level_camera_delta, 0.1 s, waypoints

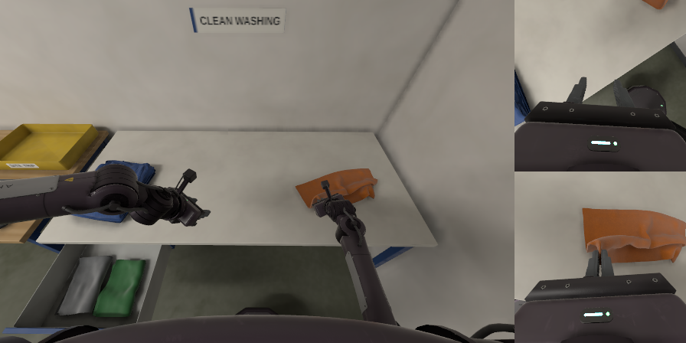R 276 727 441, 2 77 64, 91 -28 31, 4. L -180 541 306, 21 86 46, 78 14 -62, 50. Base. Head 0 50. Camera 1643, 0 77 64, 100 0 0

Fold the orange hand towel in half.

R502465503507487495496 L502500499505499494500
